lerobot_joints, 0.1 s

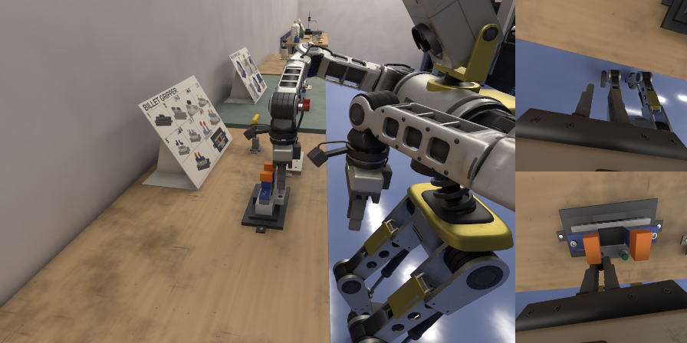R joints 105 12 -106 93 -76 77 80, 415 4 95, 0 0 -100, -4 -100 0, 10. L joints 120 68 -105 137 -73 90 59, 290 229 152, 0 0 -100, -17 -99 0, 26. Torso joints 380. Base. Camera 466 697 507, 1 -88 -48, -100 -2 0
{"right_j1.pos": 104.8, "right_j2.pos": 12.3, "right_j3.pos": -105.8, "right_j4.pos": 93.5, "right_j5.pos": -75.7, "right_j6.pos": 77.0, "right_j7.pos": 80.1, "right_grip.pos": 9, "left_j1.pos": 119.8, "left_j2.pos": 67.5, "left_j3.pos": -105.5, "left_j4.pos": 137.5, "left_j5.pos": -73.5, "left_j6.pos": 90.2, "left_j7.pos": 58.9, "left_grip.pos": 24, "t1.pos": 380.1, "forward.pos": 0.0, "left.pos": 0.0, "turn_left.pos": 0.0}

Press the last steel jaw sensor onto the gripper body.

{"right_j1.pos": 104.3, "right_j2.pos": 12.2, "right_j3.pos": -106.2, "right_j4.pos": 93.2, "right_j5.pos": -76.4, "right_j6.pos": 76.4, "right_j7.pos": 79.8, "right_grip.pos": 0, "left_j1.pos": 119.8, "left_j2.pos": 67.5, "left_j3.pos": -105.5, "left_j4.pos": 137.5, "left_j5.pos": -73.5, "left_j6.pos": 90.2, "left_j7.pos": 58.9, "left_grip.pos": 24, "t1.pos": 380.1, "forward.pos": 0.2, "left.pos": 0.0, "turn_left.pos": 0.0}
